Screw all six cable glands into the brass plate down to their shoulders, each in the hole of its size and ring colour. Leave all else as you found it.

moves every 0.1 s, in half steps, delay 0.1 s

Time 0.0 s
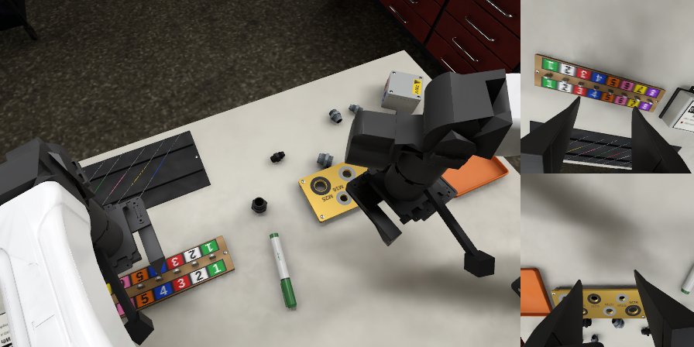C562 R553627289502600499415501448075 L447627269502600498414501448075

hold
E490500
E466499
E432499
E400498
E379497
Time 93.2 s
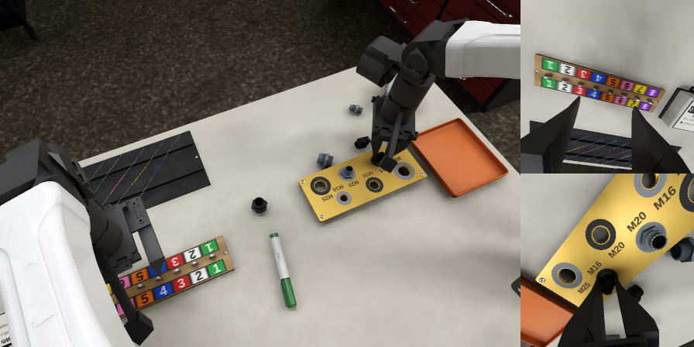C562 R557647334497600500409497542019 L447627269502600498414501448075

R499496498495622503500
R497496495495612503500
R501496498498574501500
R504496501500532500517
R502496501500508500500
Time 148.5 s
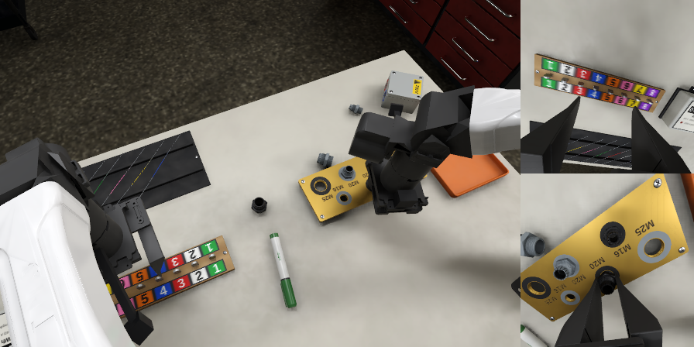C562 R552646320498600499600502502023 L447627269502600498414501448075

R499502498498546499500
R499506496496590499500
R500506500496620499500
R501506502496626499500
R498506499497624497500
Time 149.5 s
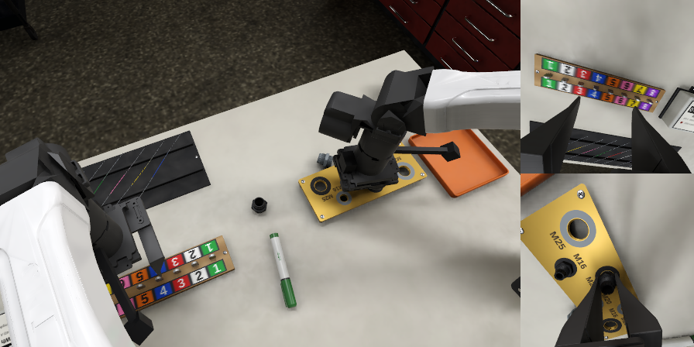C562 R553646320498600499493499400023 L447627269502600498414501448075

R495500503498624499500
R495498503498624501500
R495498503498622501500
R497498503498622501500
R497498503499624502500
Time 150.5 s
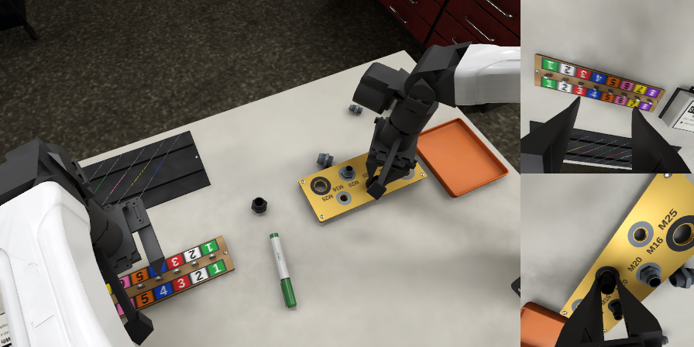C562 R552646320497600499416498555023 L447627269502600498414501448075

R499500504500578500500
R502500507501536498517
hold
hold
hold
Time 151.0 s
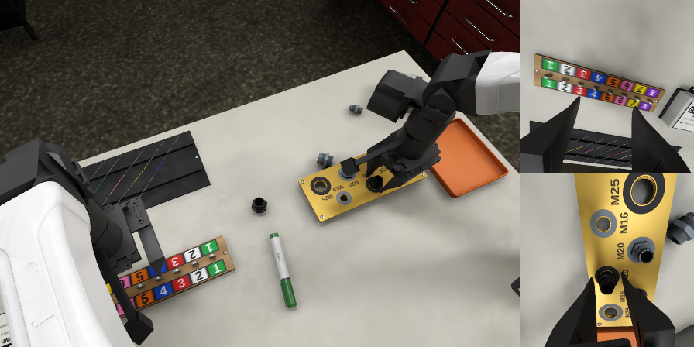C562 R552646320498600499448500585040 L447627269502600498414501448075

R501498504502494501500
R501498504502456501500
R499498504502412501500
R497500503504384501500
R496502499504378501500
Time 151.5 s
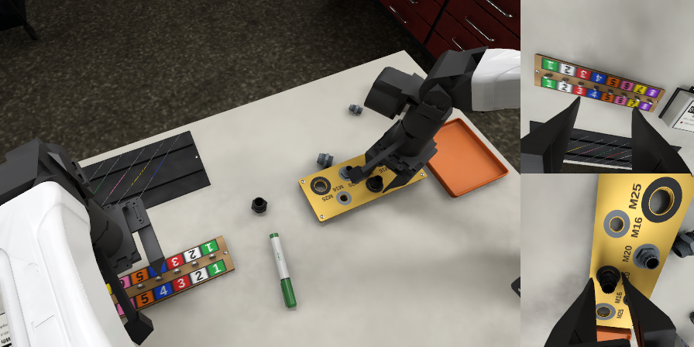C562 R552645320497600499419499559040 L447627269502600498414501448075

R500504500502376499500
R500506500502376499500
R500506500502376499500
R500504500502376499500
R500504500502376499500
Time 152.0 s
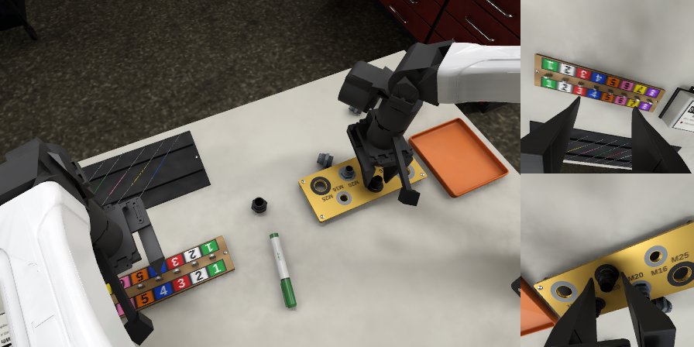C562 R552645320498600499408497460040 L447627269502600498415501448075

R499504502504376499500
R499500502504378501500
R498498501506376502500
R498498501506378502500
R501496498504378501500
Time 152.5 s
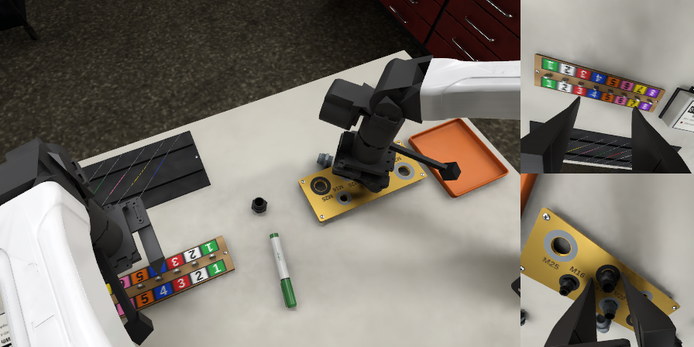C562 R552646320497600500489500401040 L447627269502600498414501448075

R501492498504376501500
R498490499503378503500
R498492499503378503500
R498494499504376501500
R499496502504378501500
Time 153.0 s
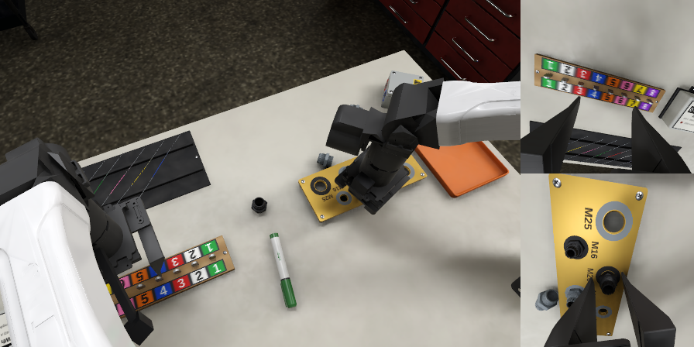C562 R552646320498600499581501441040 L447627269502600498414501448075

R501496504503388503500
R501494502503424503500
hold
R501496504501494502500
hold
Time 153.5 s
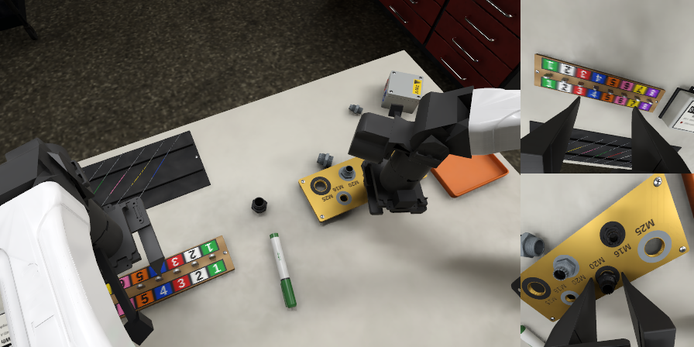C562 R552646320498600500600502501040 L447627269502600498414501448075

hold
R500496500501500502460
R499496498500500500500
R501496498500500500500
R500496500500508500500
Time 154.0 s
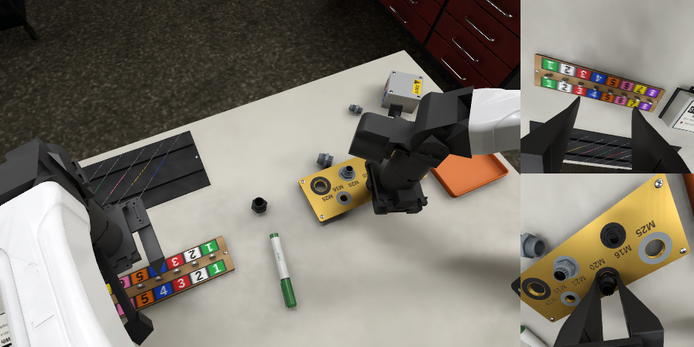C562 R552646320498600499600502502023 L447627269502600498414501448075

R498500499500546500500
R499504498498590499500
R500504500497616497500
R503504505497626497500
R499504502498624499500
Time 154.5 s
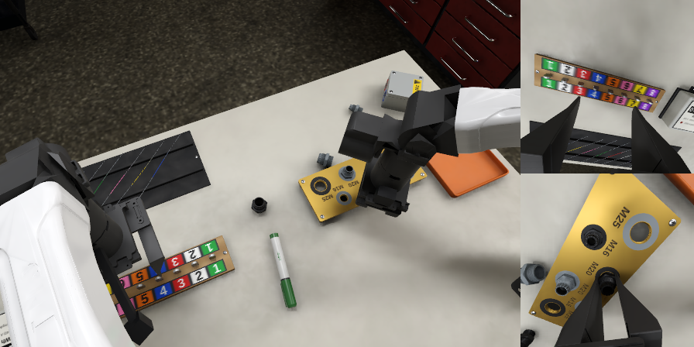C562 R552646320498600499589501454023 L447627269502600498414501448075

R498504501498624499500
R498504501498624499500
R496504501498622499500
R496504501498624499500
R496504501498622499500
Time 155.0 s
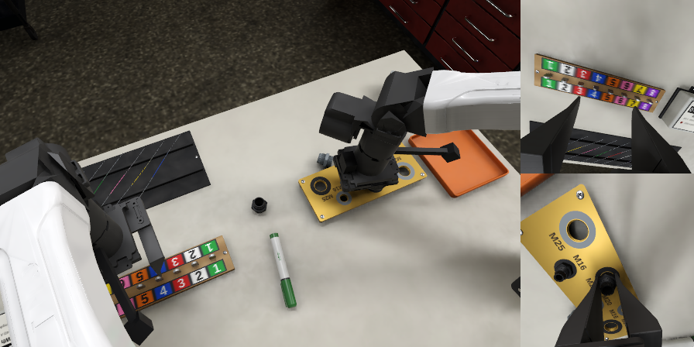C562 R553646320498600499493499400023 L447627269502600498414501448075

R495500503498622501500
R495496503498624501500
R497496503498624501500
R497496505499626502500
R497496505499626502500
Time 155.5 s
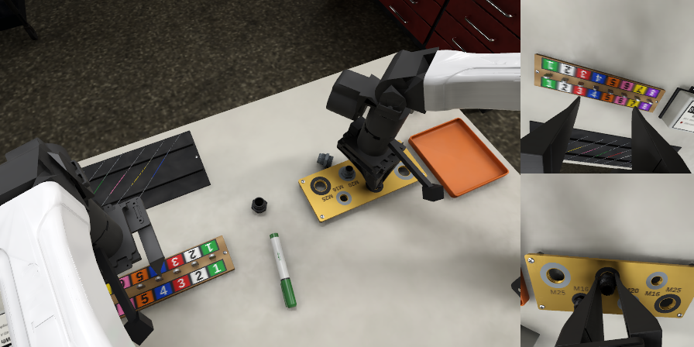C562 R553646320498600499411498455023 L447627269502600498414501448075

R497496505499624502500
R498496506499624502500
R498496506499626502500
R497496503498622501500
R498496499498616501500
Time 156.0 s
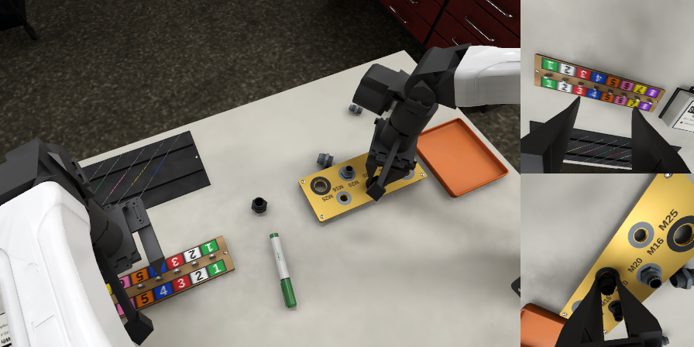C562 R552646320497600499417498555023 L447627269502600498415501448075

R501498502500576500500
R502498507501534498517
hold
hold
hold
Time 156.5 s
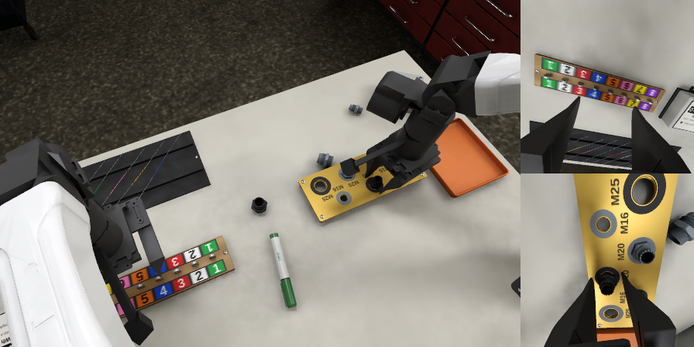C562 R552646320498600499448500585040 L447627269502600498414501448075

R501496504502494501500
R500496506502456501500
R498496506502412501500
R497498505504384501500
R499502498502378501500
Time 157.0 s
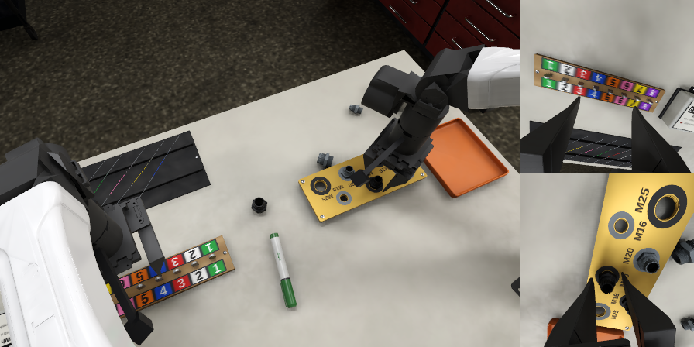C562 R552645320497600499414498551040 L447627269502600498414501448075

R501506498502376499500
R500506500502376499500
R498504499502376499500
R498504499502378499500
R500504500502378499500
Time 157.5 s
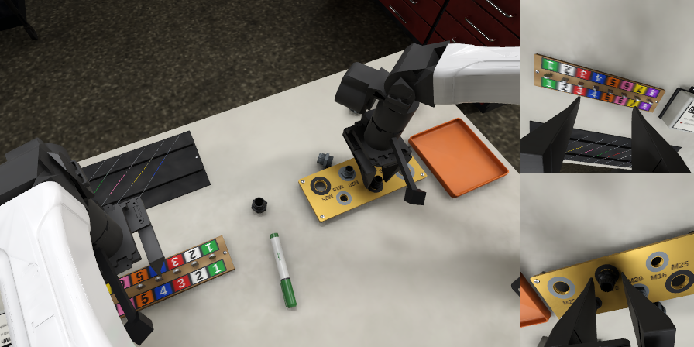C562 R552646320498600499414498450040 L447627269502600498415501448075

R499504502502378499500
R499502502504378501500
R498498501506378502500
R500498500506378502500
R502496499504376501500
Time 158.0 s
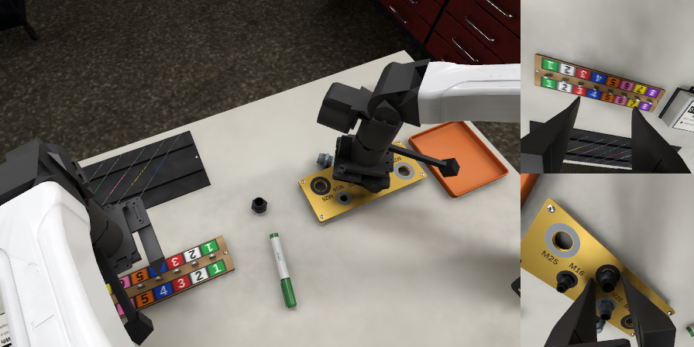C562 R552646320498600500500500400040 L447627269502600498415501448075

R502492501504376501500
R498492501505376503500
R496492499503378503500
R498494499504376501500
R499494502504378501500
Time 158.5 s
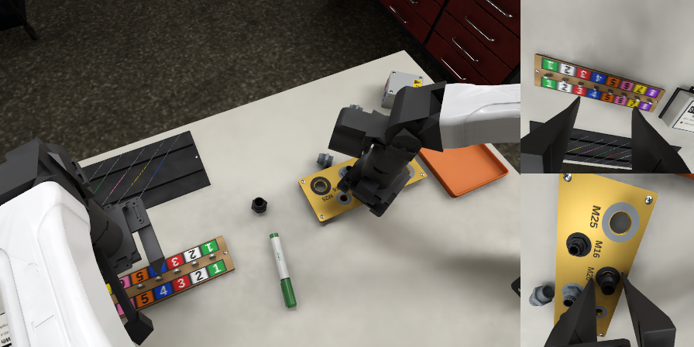C562 R552646320498600499587501451040 L447627269502600498415501448075

R503494505503388503500
R501494502503426503500
hold
R501496502501494502500
hold
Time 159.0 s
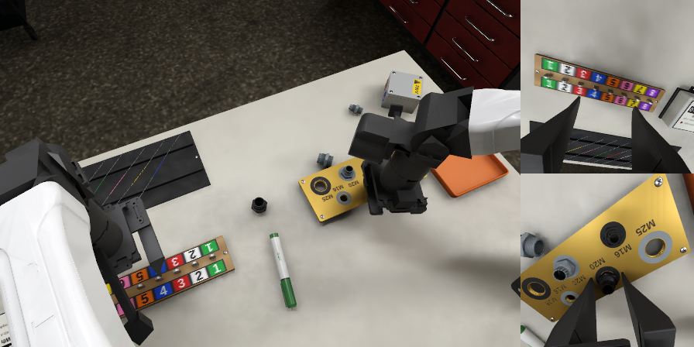C562 R552646320498600500600502501040 L447627269502600498414501448075

hold
R500496500502500501460
R498498499500500500500
hold
R499498498500506500500
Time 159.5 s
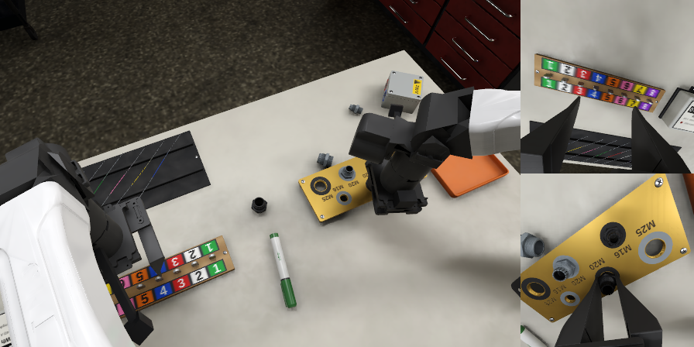C562 R552646320498600499600502502023 L447627269502600498414501448075

R497502497498546499500
R499504498496590499500
R500506500497618497500
R501506504497626497500
R499506502496624499500
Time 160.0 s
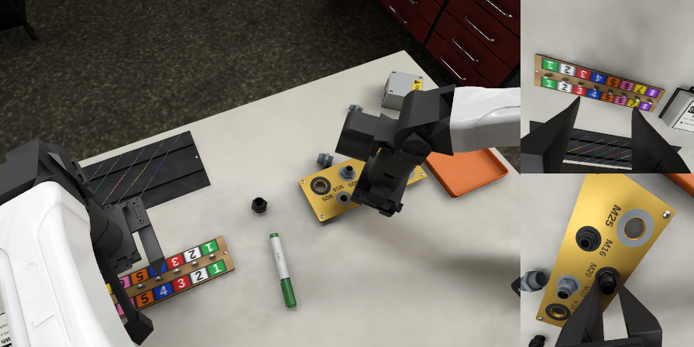C562 R552646320498600499576501435023 L447627269502600498415501448075

R498506499498622499500
R496506501498622499500
R496506501496622499500
R496506501496622499500
R496504501496624499500
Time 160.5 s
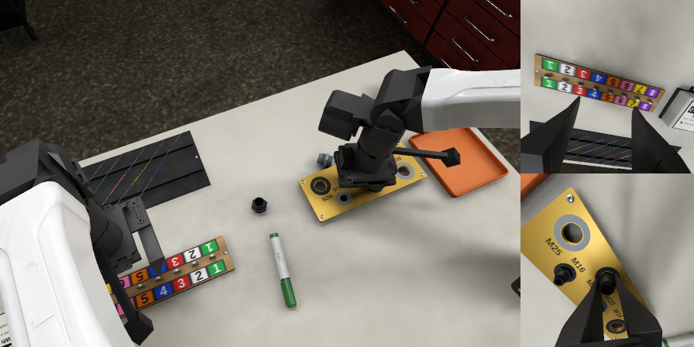C562 R553647320498600499483499401023 L447627269502600498415501448075

R495502503498622501500
R495498503498622501500
R497498503498624501500
R497498503499626502500
R497498503499624502500
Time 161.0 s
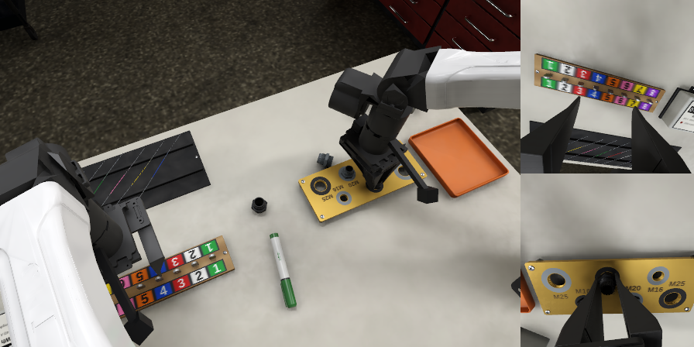C562 R552646320498600499407498465023 L447627269502600498414501448075

R497498503498626501500
R498498506498624501500
R498498506498624501500
R498498501498624501500
R496498499498616499500
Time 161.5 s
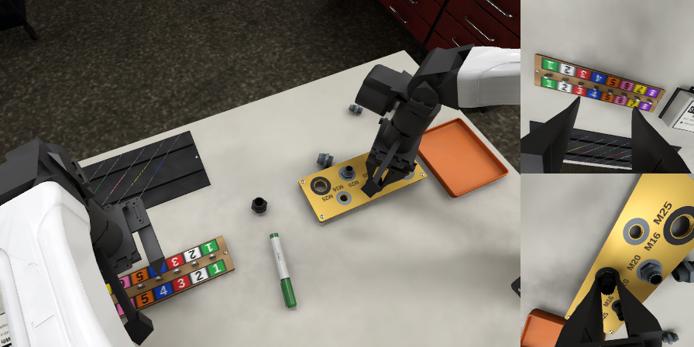C562 R552646320497600499422498563023 L447627269502600498414501448075

R499498502500578500500
R502498507500534500517
hold
hold
hold
